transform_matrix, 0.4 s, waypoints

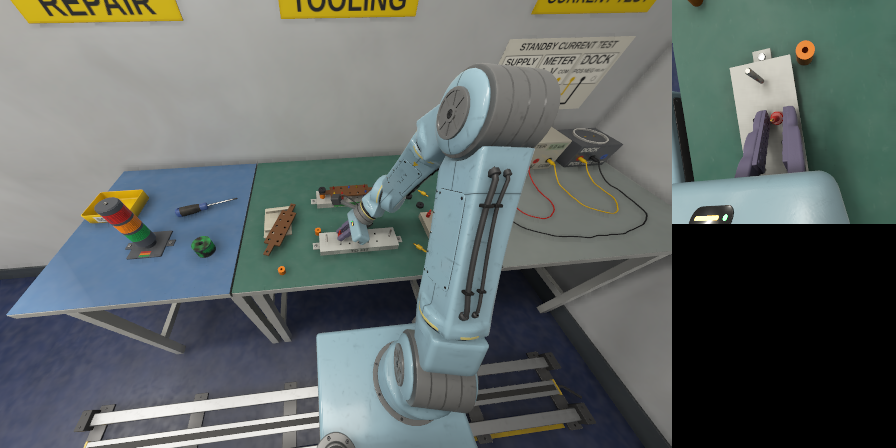R 439 120 38, -1 65 -76, 100 1 0, 16. Base. Camera 17 177 586, 64 -6 -77, -10 -100 0
matrix: -0.013 1.000 -0.007 0.439 0.757 0.014 0.653 0.120 0.653 0.003 -0.758 0.038; gripper: 0.016
base: 0.000 0.000 0.000

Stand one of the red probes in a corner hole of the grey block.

matrix: -0.013 1.000 -0.007 0.440 0.758 0.015 0.652 0.120 0.652 0.003 -0.758 0.059
